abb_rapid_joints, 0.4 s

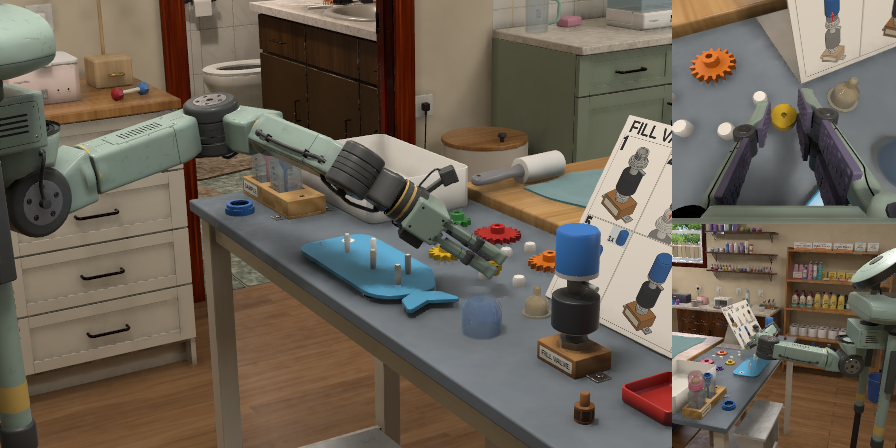R joints -4 98 91 102 -48 -61 109, 723 -502 62, 61 -53 -59, -66 -76 0, 26. Torso joints 611. Base. Camera -525 -1540 642, 64 71 -31, 73 -68 -3
MoveAbsJ [-4.0,98.2,91.4,101.6,-47.6,-61.4,108.8], vmax, fine, tool0;
g_MoveTo 25.9;
Set_torso [611.5];
Set_base [0.0,0.0,0.0];

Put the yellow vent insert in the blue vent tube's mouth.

MoveAbsJ [-17.5,101.8,86.8,113.1,-51.6,-63.9,108.2], vmax, fine, tool0;
g_MoveTo 21.3;
Set_base [-0.1,-0.1,0.0];
